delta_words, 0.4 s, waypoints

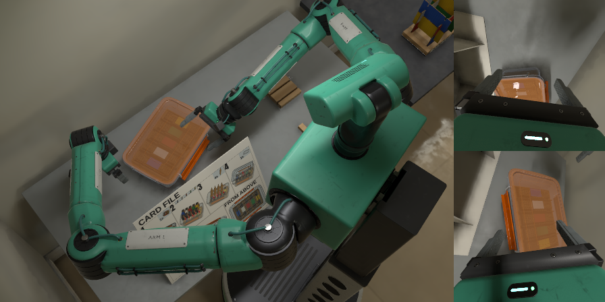R -44 1605 780, -67 71 -21, -72 -55 42, 110. L -299 1580 658, 19 98 5, -65 8 76, 110. Base. Camera 1749, 3 91 41, 100 -3 0

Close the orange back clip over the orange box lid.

R right 0 L right 8 down 4 away 9 tipnear 3 ccw 17 tipright 4 B500500500
